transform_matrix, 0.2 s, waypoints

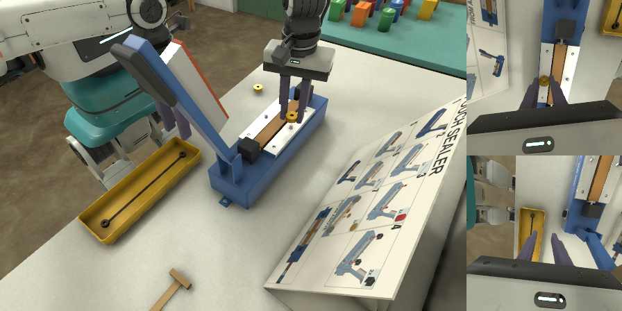R 383 -55 954, 0 0 -100, 100 7 0, 38. L 534 160 926, 0 0 -100, -95 -31 0, 27. Camera 804 -300 1385, -48 46 -75, 74 67 -6
right matrix: -0.074 0.997 0.000 0.383 0.997 0.074 0.000 -0.055 0.000 0.000 -1.000 0.954; gripper: 0.038
left matrix: 0.315 -0.949 -0.001 0.534 -0.949 -0.315 0.002 0.160 -0.002 0.000 -1.000 0.926; gripper: 0.027

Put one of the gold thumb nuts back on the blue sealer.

right matrix: -0.074 0.997 -0.001 0.383 0.997 0.074 0.001 -0.055 0.001 -0.001 -1.000 0.954
left matrix: 0.320 -0.947 -0.005 0.534 -0.947 -0.320 -0.003 0.160 0.002 0.006 -1.000 0.926; gripper: 0.000
